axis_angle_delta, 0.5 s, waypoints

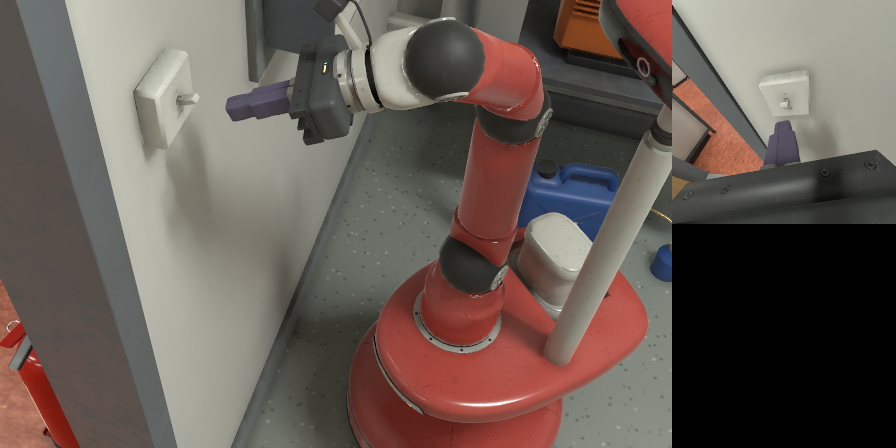R 478 10 1159, 77 -50 -39, -55 -84 0, 0. Camera 714 613 1753, -33 -54 -77, -88 47 4

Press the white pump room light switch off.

position: 3.2 -2.8 2.8; rotation: -0.74 -0.61 -0.27 0.7; gripper: 0.0
